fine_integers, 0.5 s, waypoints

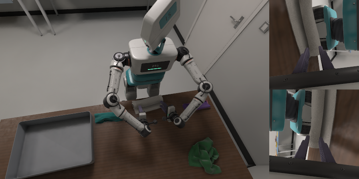R 324 -116 864, -83 10 -55, 55 0 -83, 32. L 310 76 862, -83 -11 -55, -55 -1 83, 32. Base. Camera 718 -305 1888, -49 15 -86, 19 98 6
32392,-11636,86399,-16389,-15609,7811,3201,30984,7650,86209,16547,-15429,-7696,3224,0,0,0

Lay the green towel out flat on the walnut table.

32457,-11647,86498,-16416,-15671,7729,3201,31088,7664,86286,16596,-15463,-7656,3224,1,3,1
